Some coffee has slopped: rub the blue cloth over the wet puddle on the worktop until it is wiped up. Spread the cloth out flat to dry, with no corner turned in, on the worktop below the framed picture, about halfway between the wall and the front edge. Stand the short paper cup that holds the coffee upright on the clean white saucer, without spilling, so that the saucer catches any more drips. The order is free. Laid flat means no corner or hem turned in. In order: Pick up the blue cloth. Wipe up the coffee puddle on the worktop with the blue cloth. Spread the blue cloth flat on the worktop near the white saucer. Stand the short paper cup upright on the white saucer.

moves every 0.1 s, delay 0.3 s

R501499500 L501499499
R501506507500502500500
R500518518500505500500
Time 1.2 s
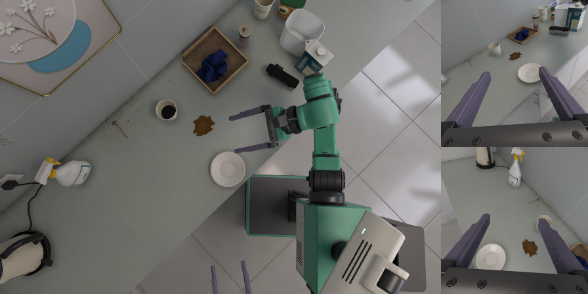C585 R510683275416553486484500599080e587714306 L507706182486537592599512511080e553738097

R499528530500508499500
R499535538500510499500
R499538541500510499500
R499539541500511498500
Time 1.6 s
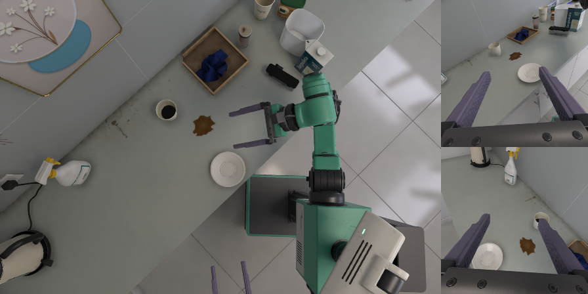C585 R509690283416554491490500600080e589721305 L507706181486537592599512511080e553738097

R499539540500511498500 L501500500
R499539540500511498500e517524485
R499538541500511499500
R499538541500511499500
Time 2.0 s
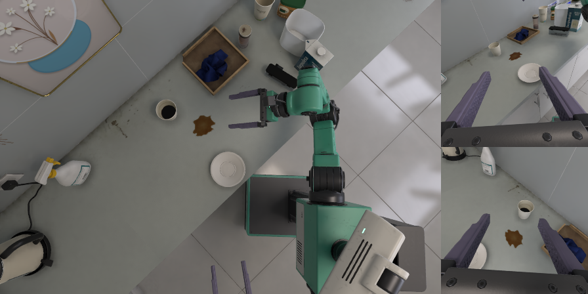C585 R508707300417555504505501600080e595736299 L507706182486537592599512511080e553738097

R499538541500511499500
R499539541500512498500
R499539541500512498500
R500538541500511499500
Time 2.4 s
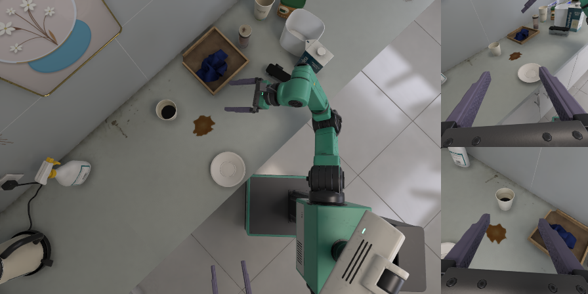C585 R507724318419557517521501598080e601744293 L507706182486537592599512511080e553738097

R500537541500511499500
R499537541500511499500
R499538540500511499500
R499538540501511499500
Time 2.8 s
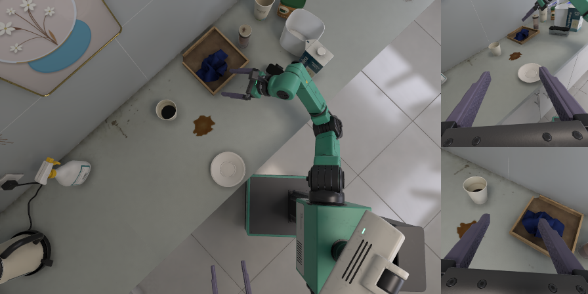C585 R507741336425559529537501593080e603748289 L507706182486537592599512511080e553738097

R499533537501510499500
R500527531500509500500
R500517520500506500500
hold
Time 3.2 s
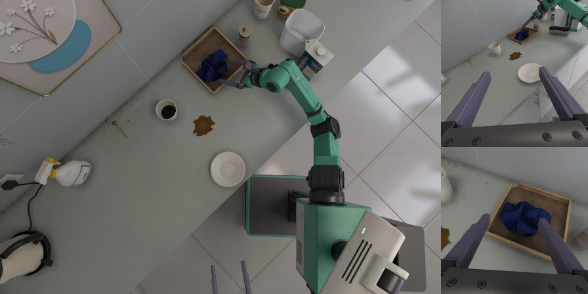C585 R506758353431560540550500586080e601749288 L507706182486537592599512511080e553738097

hold
hold
hold
hold
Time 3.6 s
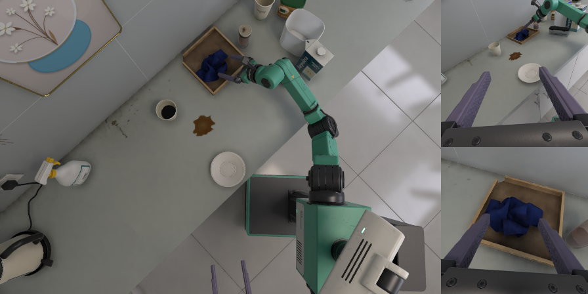C585 R506763358433561543555500584080e599749289 L507706182486537592599512511080e553738097

hold
R501497499
hold
hold
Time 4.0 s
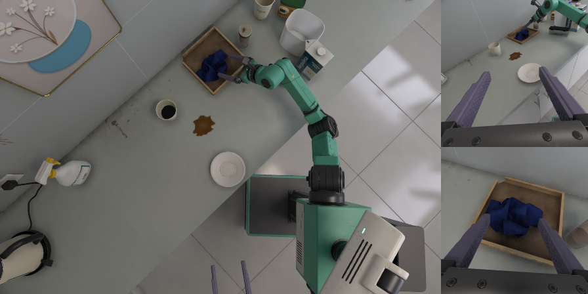C585 R506763358433561544555500584080e599749289 L507706182486537592599512511080e553738097

hold
R492507505
R483515511
R478520515
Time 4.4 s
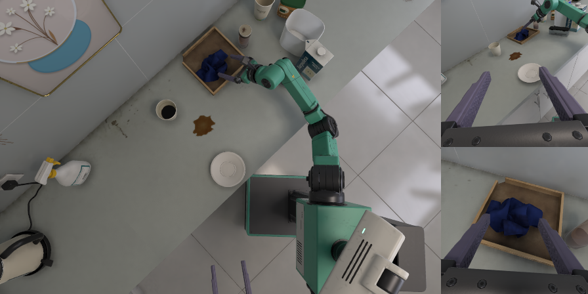C585 R506762358433560544555500584080e599749289 L507706182486537592599512511080e553738097

R478521515
R482520512
R488518508
R492518505
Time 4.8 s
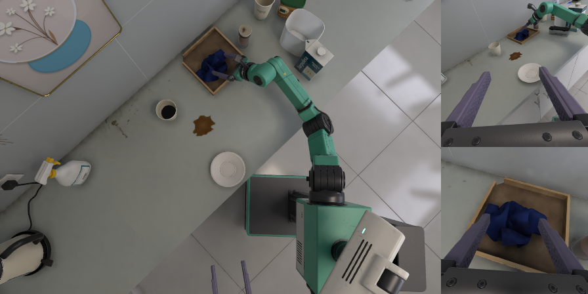C585 R497770364433561543555500584080e592748292 L507706182486537592599512511080e553738097

R494519504
R495518503
R496515502
R499509501
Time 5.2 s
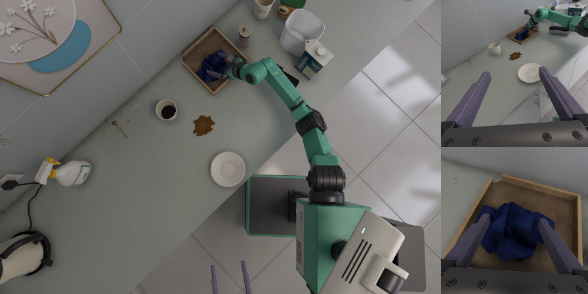C585 R493779367433561543555500584080e586748292 L507706182486537592599512511080e553738097

hold
hold
R501502499500500500496
hold
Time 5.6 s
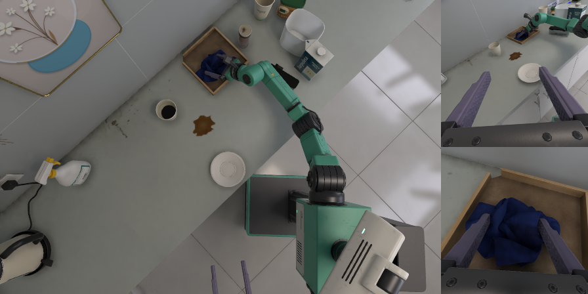C585 R492782368433560544555500584080e584749292 L507706182486537592599512511080e553738097

hold
R501501499499500500496
hold
R500501499499500500496
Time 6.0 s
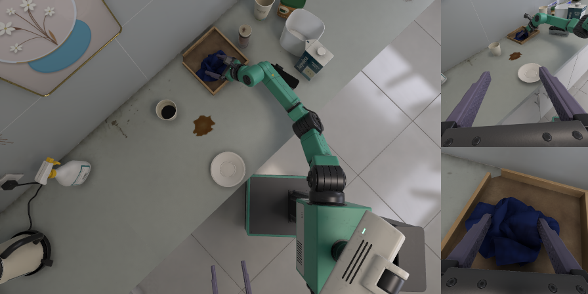C585 R492783368433560544555499584076e585749292 L507706182486537592599512511080e553738097

hold
R501501499499500500496
hold
R501502499499500500496
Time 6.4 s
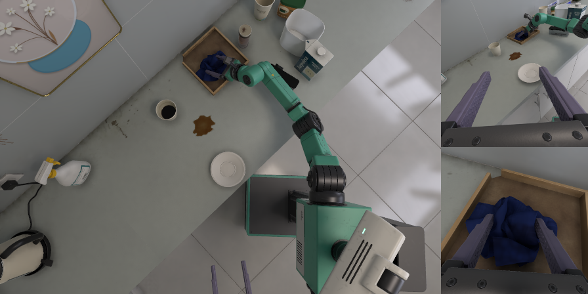C585 R492783368433560544555499584069e584749292 L507706182486537592599512511080e553738097

hold
R501501499499500499496
hold
R501502499499500500496
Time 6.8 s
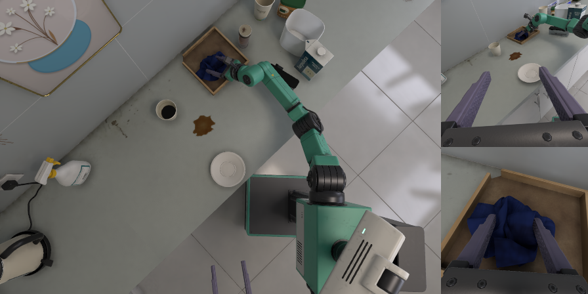C585 R492783368433559544555500583061e584749292 L507706182486537592599512511080e553738097

hold
R501501499499500500496
hold
R501502499500500499496
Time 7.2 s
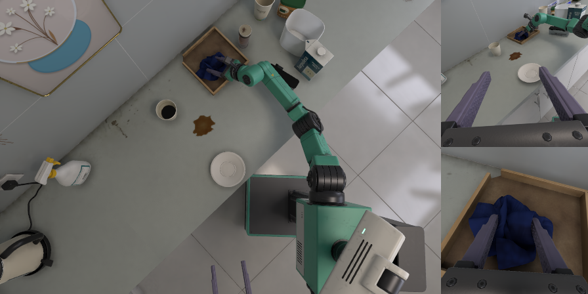C585 R492783368433560544555500583054e584749292 L507706182486537592599512511080e553738097

hold
R501501499499500500496
hold
R501501499499500500496
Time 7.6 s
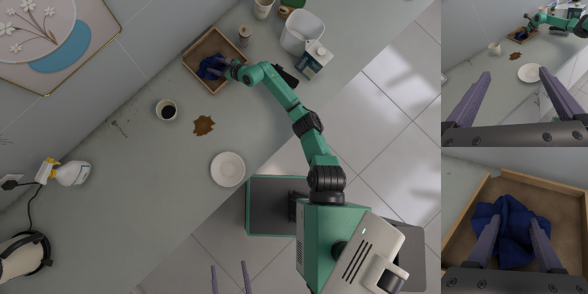C585 R492783368434560545555499583046e584749292 L507706182486537592599512511080e553738097

hold
R501502499499499500496
hold
R501501499500500499496
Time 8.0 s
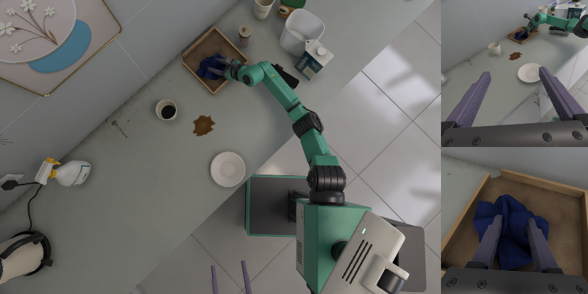C585 R492783368433560545555500583039e584749292 L507706182486537592599512511080e553738097

hold
R501502499499500500496
R501501499499500500500
R501501499499500500496
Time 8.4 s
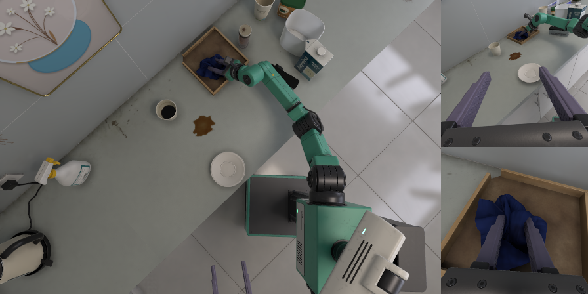C585 R492783368433560545555499583032e584749292 L507706182486537592599512511080e553738097

hold
R501502499500500499496
hold
R501502499499500500496
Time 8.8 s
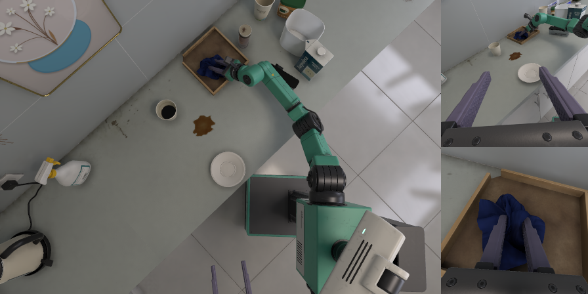C585 R492782368433560544555500583026e584749292 L507706182486537592599512511080e553738097

hold
R501502499499500499496
hold
hold
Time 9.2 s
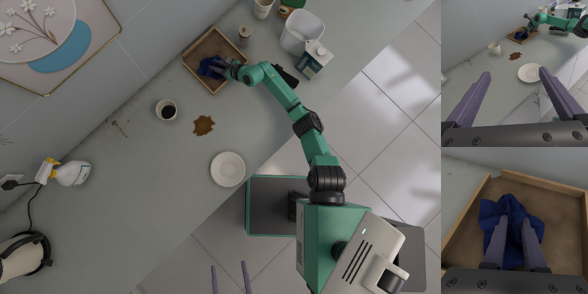C585 R492782368433559544555500583021e584749292 L507706182486537592599512511080e553738097

hold
R501502499500500500496
hold
hold
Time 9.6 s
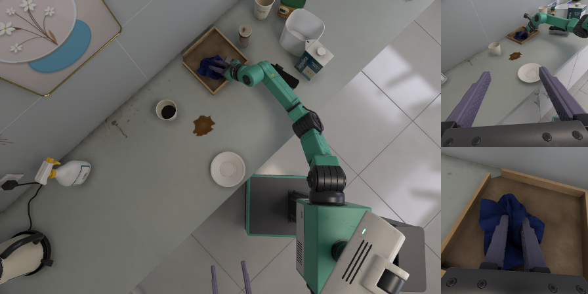C585 R492782368433560544555500583020e584749292 L507706182486537592599512511080e553738097

R501502500
R501502500499500499496
hold
hold
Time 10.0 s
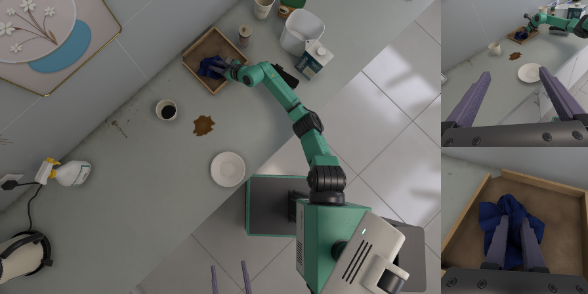C585 R492782368433559545555499583019e585749292 L507706182486537592599512511080e553738097

R501486496499498500500
R500469493499497499500e504494505
R499454491499496499496
R499448488499496499500 L502499498
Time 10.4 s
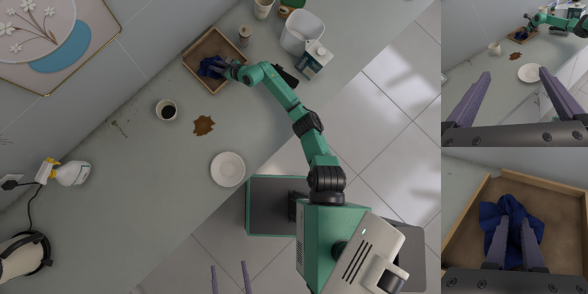C585 R492781367433560544555500584017e585748292 L507706182486537592599512511080e553738097

R498447481499494499500
R496452473499493499500
R493463461499491498500
R492475452499489498500
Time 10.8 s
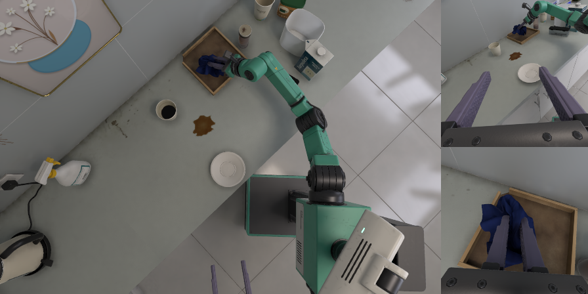C585 R491761362431562539549500587017e587743296 L507706182486537592599512511080e553738097

R491487446499488498500
R491496443498487498500e501506496
R491502442498487498500
R490506443499488498506
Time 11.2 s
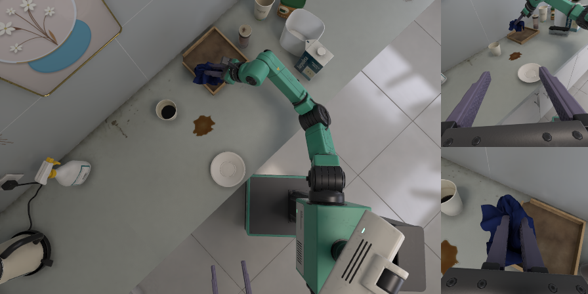C585 R487749343429564528536499593016e589741297 L507706182486537592599512511080e553738097

R491515446499490498500
R492525451499492499500
R494536459499495499500
R496543467499497500500
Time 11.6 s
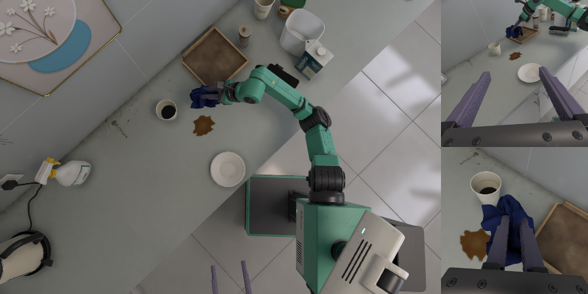C585 R483752320427567516521500598016e590744295 L507706182486537592599512511080e553738097

R497543474
R498540479
R499533486
R500526493
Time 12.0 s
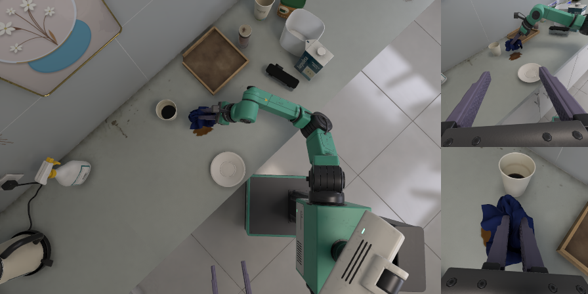C585 R480769305427567512516500599016e593750290 L507706182486537592599512511080e553738097

R500520497
R501517499
R501510500
hold
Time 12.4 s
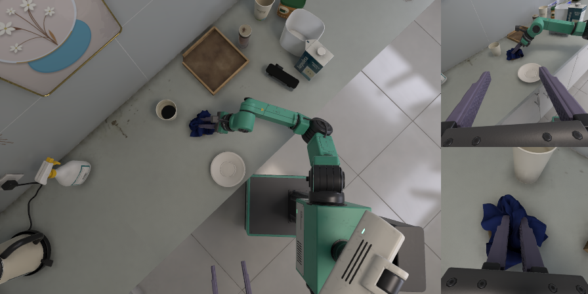C585 R480782301427567511516501599016e595753287 L507706182486537592599512511080e553738097

hold
hold
R500503490 L495505503499498499500
R501502482 L490510505499496499495
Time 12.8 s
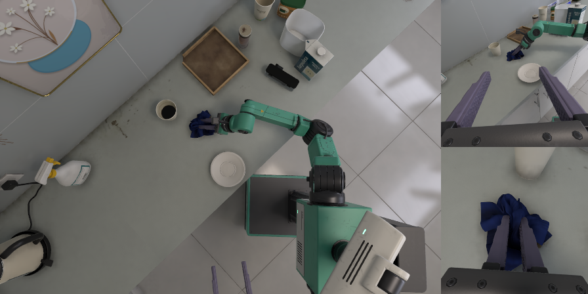C585 R480784301426566512516500599016e595753286 L507706181486537592599512511080e553738097

R514501490e512503493 L487512505499495499500
R528501505 L486512505499495498492
R524500523 L487513505498494498500
R509501536 L487513506498494499497
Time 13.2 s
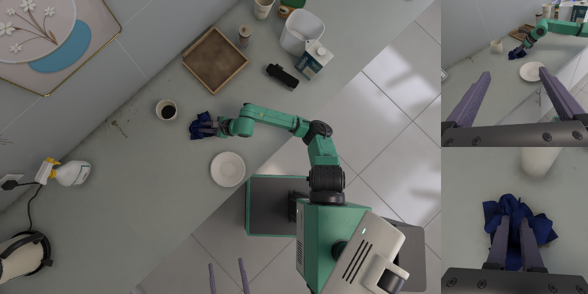C585 R481784297427567512516500599016e597754284 L503710183482538591598511515077e553738097

R487501536 L486514506498494498500
R470501527 L484514506498494498497
R462501509 L484514506498494498500
R462500491 L485514505498495498497
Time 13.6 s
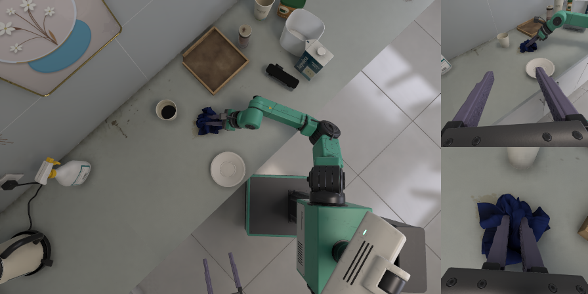C585 R485784309427567511516501599016e598752286 L497716185476541588597508523069e553739098

R471500474 L486513504498495498500
R484500463 L486512504499494499500
R501500458 L487513505499494499500
R516500460 L488514505498494498495
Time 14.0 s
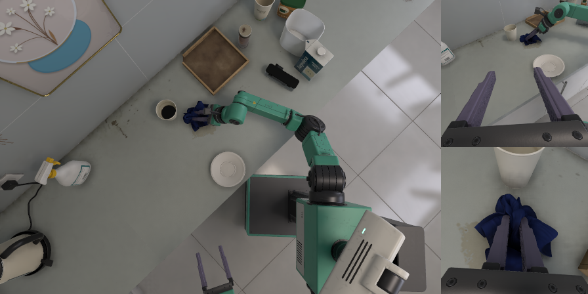C585 R470784307427567512516500599016e585751289 L490722188470545585595506530063e551739099

R531500469e527506491 L487513505498494498500
R540500482 L486512505498495498497
R542501499 L487513505498495499500
R539501515 L487514505498494499497
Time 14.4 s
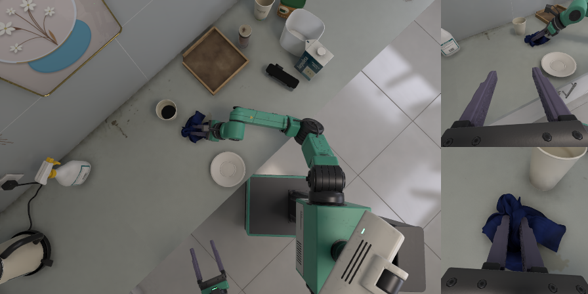C585 R474784292427567512516500599016e590754286 L484728190464547581592504538058e549740101

R530500529 L487513505499494498500
R518500538 L486513505499494498497
R500501542500500499500 L485514505498494498500
R485501540 L485513505498494498497
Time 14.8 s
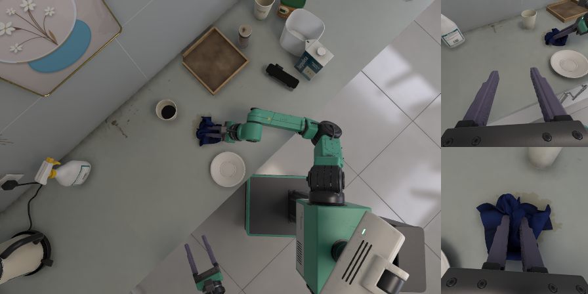C585 R490784296427567511516501599016e605751284 L478734192460550577589503545052e546740103

R471500530 L485513505498494498500
R463500516 L486514505498495499497
R461500499 L486513504498495499500
R463500484 L487513504498494498500
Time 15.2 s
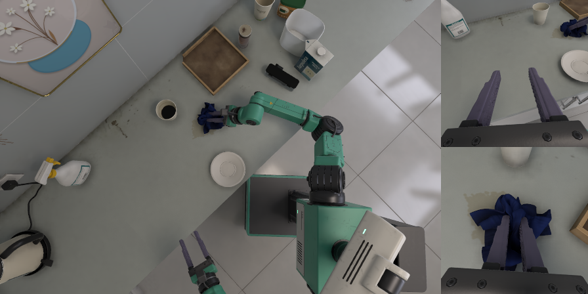C585 R485784311427568511515501599016e599748290 L471740195455553572585501552046e543741106

R474500470 L487513504498494498500
R488500461e490509493 L487514504499494498495
R507500459 L487513504499495499500
R524500465 L487513504498495499497
